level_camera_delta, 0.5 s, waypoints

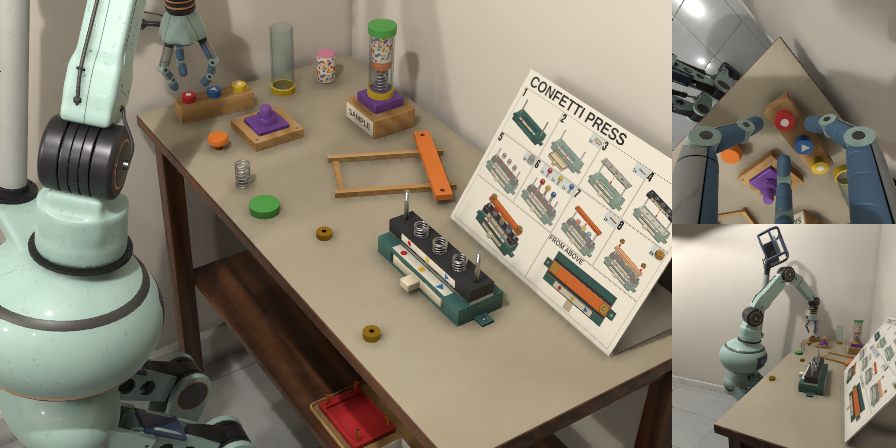R -304 1022 1893, 0 100 -1, 64 0 77, 54, tips 0 -35 146, 31 17 146, -31 18 146. Camera 1895, 0 59 81, 100 0 0

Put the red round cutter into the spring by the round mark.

R499536502500500500484t500508500i492496500m508496500
